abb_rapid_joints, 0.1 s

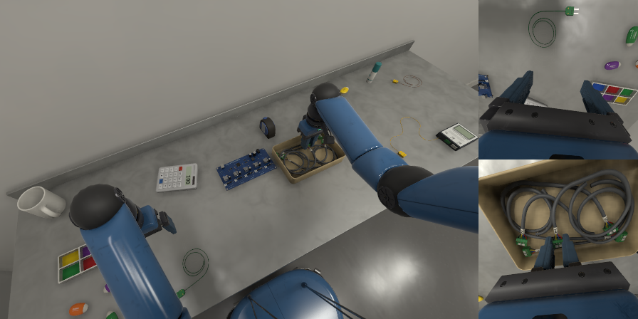R joints 11 22 67 0 -90 -10, 561 -313 883, 0 0 -100, 3 100 0, 19. L joints 7 5 109 0 -114 -7, 451 262 982, 0 0 -100, 0 100 0, 94. Torso joints 802. Base. Camera 233 93 1532, 50 -20 -84, -44 -90 -5
T_ROB_R: MoveAbsJ [11.4,22.4,67.4,-0.1,-89.7,-9.8], vmax, fine, tool0;
T_ROB_R: g_MoveTo 19.5;
T_ROB_L: MoveAbsJ [7.2,5.0,109.5,0.0,-114.5,-7.1], vmax, fine, tool0;
T_ROB_L: g_MoveTo 94.0;
Set_torso [802.1];
Set_base [0.0,0.0,0.0];

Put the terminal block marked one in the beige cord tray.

T_ROB_R: MoveAbsJ [11.3,22.5,65.9,-0.1,-88.3,-10.6], vmax, fine, tool0;
T_ROB_R: g_MoveTo 34.5;
Set_base [0.1,0.1,0.0];
